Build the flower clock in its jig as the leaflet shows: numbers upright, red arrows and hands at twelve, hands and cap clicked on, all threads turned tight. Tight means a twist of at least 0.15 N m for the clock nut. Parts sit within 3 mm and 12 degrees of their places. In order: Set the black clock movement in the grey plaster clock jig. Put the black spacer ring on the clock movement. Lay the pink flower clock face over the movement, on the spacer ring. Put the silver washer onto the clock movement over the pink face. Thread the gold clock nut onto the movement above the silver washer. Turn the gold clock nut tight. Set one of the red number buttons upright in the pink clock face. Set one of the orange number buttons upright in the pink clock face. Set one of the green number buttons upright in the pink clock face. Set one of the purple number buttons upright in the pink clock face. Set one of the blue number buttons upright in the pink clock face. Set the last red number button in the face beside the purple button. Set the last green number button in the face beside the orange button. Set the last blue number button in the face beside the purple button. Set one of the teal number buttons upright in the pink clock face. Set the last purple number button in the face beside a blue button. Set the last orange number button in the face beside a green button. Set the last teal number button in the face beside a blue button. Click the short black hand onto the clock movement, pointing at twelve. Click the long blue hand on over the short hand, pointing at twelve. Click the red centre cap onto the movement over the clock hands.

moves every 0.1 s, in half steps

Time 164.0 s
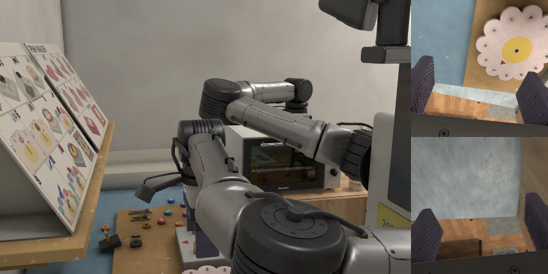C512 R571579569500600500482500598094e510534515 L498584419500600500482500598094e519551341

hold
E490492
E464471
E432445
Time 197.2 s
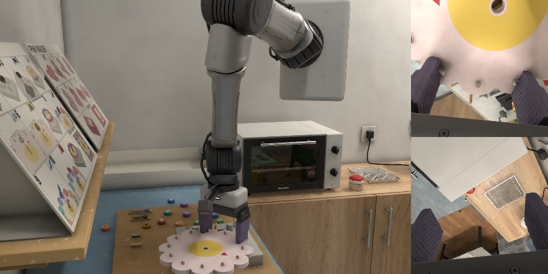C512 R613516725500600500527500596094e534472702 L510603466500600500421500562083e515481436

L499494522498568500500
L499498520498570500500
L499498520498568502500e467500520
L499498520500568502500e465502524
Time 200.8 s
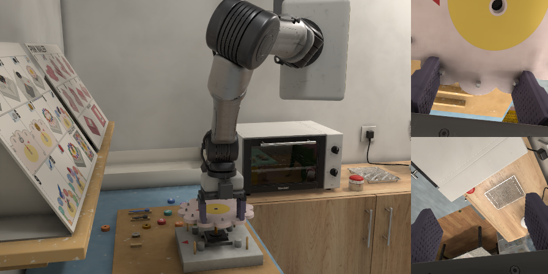C512 R613516725500600500527500596094e534472702 L510603485500600499598500519083e517494433

L498508502e561548472
L498524502
L502532502
L498534502
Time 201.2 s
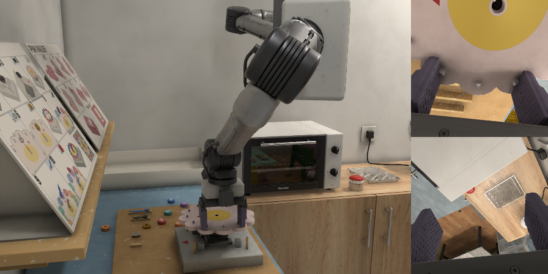C512 R613516725500600500527500596094e535472702 L510608485500600499598500519083e533508428

L494534502
L498534502
L500530500
L500526500
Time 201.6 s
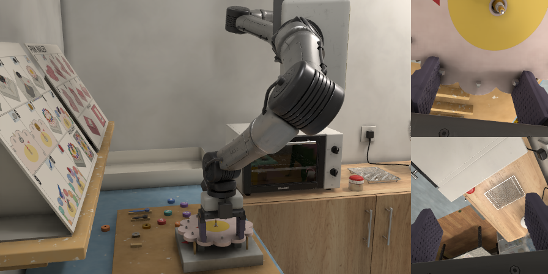C512 R613516725500600500527500596094e535472702 L510615486500600499598500519083e544522428

L500516502504500500500
L498506500
L498498500
hold
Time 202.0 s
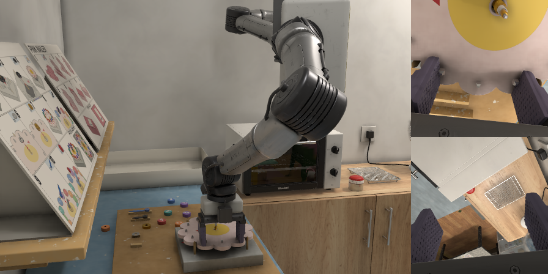C512 R613516725500600500527500596094e534472702 L510617486500600500598500519083e545524429

hold
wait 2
L500500500500500500510
L500500500500500500508
hold
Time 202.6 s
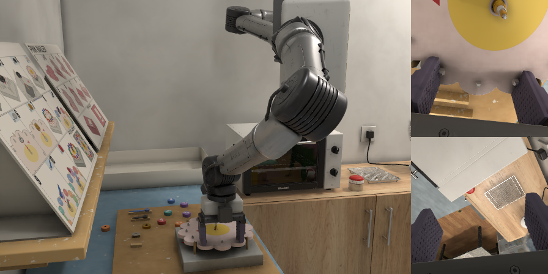C512 R613516725500600500527500596094e534472702 L510617486500600500598500519085e545525429

hold
hold
hold
hold
hold
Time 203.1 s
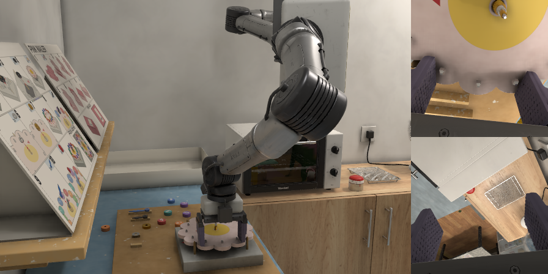C512 R613516725500600500527500596094e534472702 L509617486500600500598500519091e545524429

L500476500e494478494
L494454504500496500460e475454491
L473452516500480500460e482484499
L448464531500462500460
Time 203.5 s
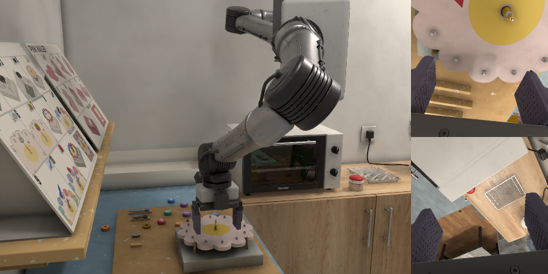C512 R613517725500600500527500596094e535471702 L505609488500600500596500529091e542520428

L433482548500446500500
L419494555500438500500
L411506557500434500500
L409516559500432500500
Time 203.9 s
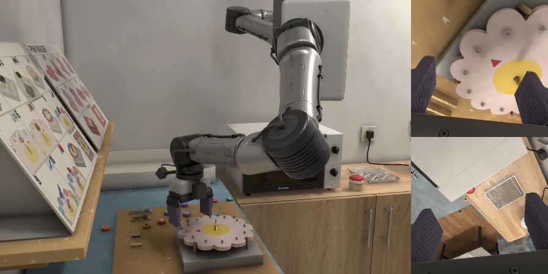C512 R613516725500600500527500596094e534472702 L490608498500600500576500565091e543544438

L409522561500430502500
L409524561498430502460
L411530557498432500460
L413538555500434500465
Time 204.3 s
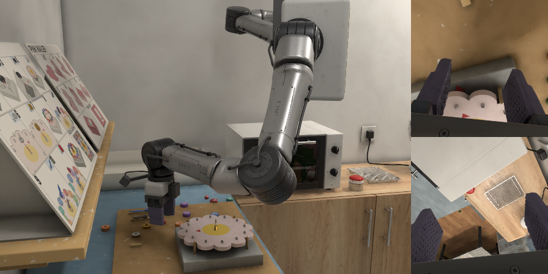C512 R613516725500600500527500596094e534472702 L468614513501600500527500596055e533566459

L419546553500438502500
L425550550500442502500
L438544540500452502500
L455532527498466502500
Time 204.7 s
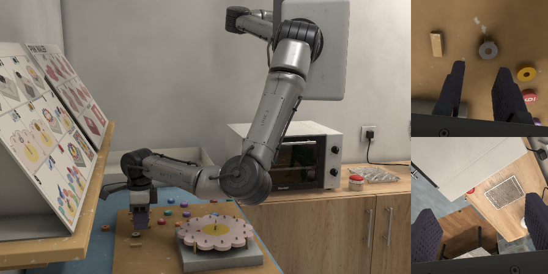C512 R613516725500600500527500596094e534472702 L454623522501600500491500600033e523576479

L477518511498480502500
hold
hold
hold
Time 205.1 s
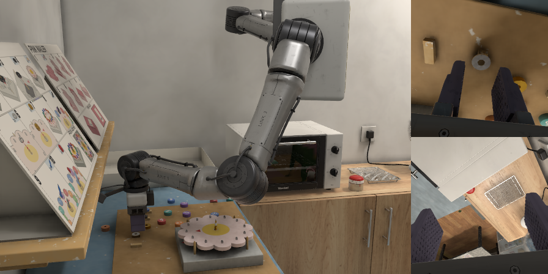C512 R613516725500600500527500596094e534472702 L451625524500600500482500598033e522577483

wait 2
L500502498
hold
L500500498
hold
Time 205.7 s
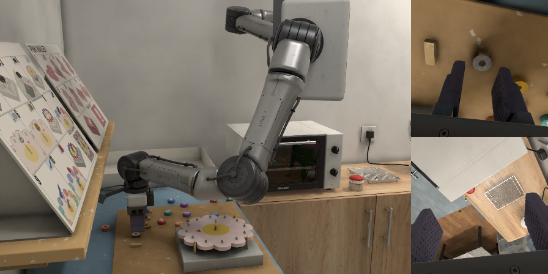C512 R613516725500600500527500596094e534472702 L451625523500600500482500598033e522577483

hold
L496510500
L490520501
L490522501
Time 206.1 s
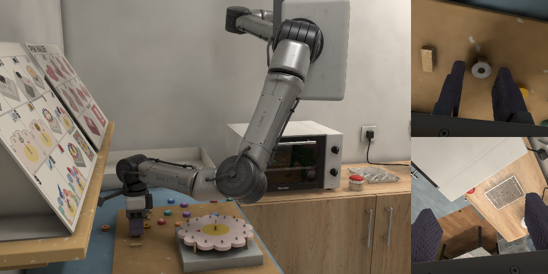C512 R613516725500600500527500596094e534472702 L450628523500600500482500598033e521577484

L494518500500500500466
L498512498
L498506500
hold
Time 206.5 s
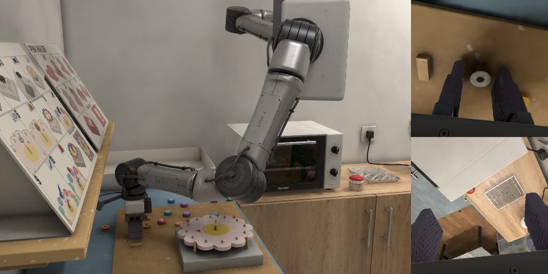C512 R613516725500600500527500596094e534472702 L449631523500600500482500598033e521577485

L500500500
hold
hold
hold
hold
